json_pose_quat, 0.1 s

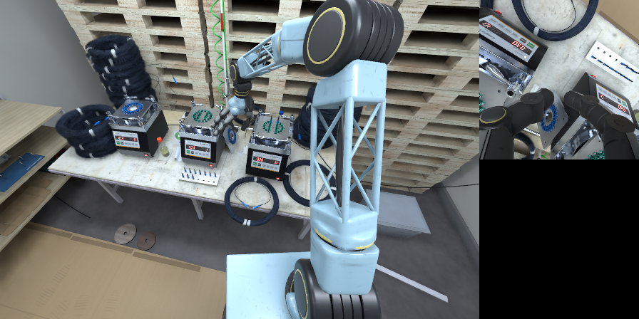R 748 173 371, -2 4 -100, -25 97 4, 12, tips 0 -19 175, 30 125 157, 0 16 178, -30 124 157. Base. Head -2 50. Camera 17 200 989, 65 -2 -76, -4 -100 0
{"arm": {"position": [0.748, 0.173, 0.371], "rotation": [0.005, 0.127, -0.992, -0.022], "gripper": 0.012, "thumb": [0.000, -0.019, 0.175], "index": [0.030, 0.125, 0.157], "middle": [0.000, 0.016, 0.178], "ring": [-0.030, 0.124, 0.157]}, "base": [0.000, 0.000, 0.000], "head": [-0.036, 0.865]}

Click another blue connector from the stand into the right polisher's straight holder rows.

{"arm": {"position": [0.719, 0.223, 0.355], "rotation": [0.006, 0.131, -0.991, -0.018], "gripper": 0.013, "thumb": [0.000, -0.020, 0.176]}}
